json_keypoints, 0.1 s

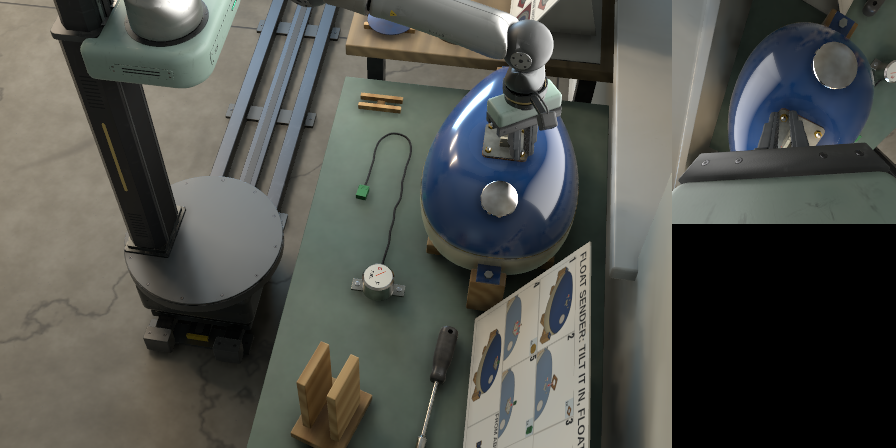R 747 -244 225, 9 -3 -100, -85 -52 -6, 14. Camera 680 -1315 1399, -14 59 -80, 98 19 -4
{"arm": {"points": [736.5, -240.5, 344.1, 761.9, -235.2, 225.7, 732.7, -253.1, 223.6]}}

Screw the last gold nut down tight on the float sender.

{"arm": {"points": [736.8, -240.9, 343.7, 757.9, -230.5, 224.8, 737.1, -257.8, 223.7]}}
